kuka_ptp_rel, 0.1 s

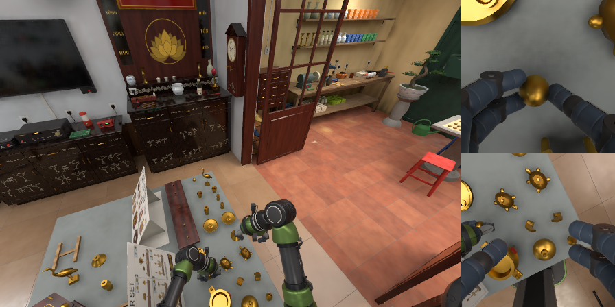R joints -5 1 127 39 -106 115, 463 -128 1146, 17 -2 -99, -9 -100 0, 53, tips 0 -36 145, 12 35 146, -12 34 146. L joints -14 3 72 42 -71 88, 446 55 845, 0 -1 -100, -5 -100 1, 17, tips 0 16 145, 12 -19 146, -12 -17 147. Torso joints 822. Base. Head -6 38. Camera 120 -10 1841, 78 -9 -61, -11 -99 0

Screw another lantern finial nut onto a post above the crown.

R: GRIP(53.4)
L: PTP_REL {A1 0.00, A2 -0.85, A3 4.79, A4 -0.58, A5 -2.99, A6 2.64}
L: GRIP(1.9)
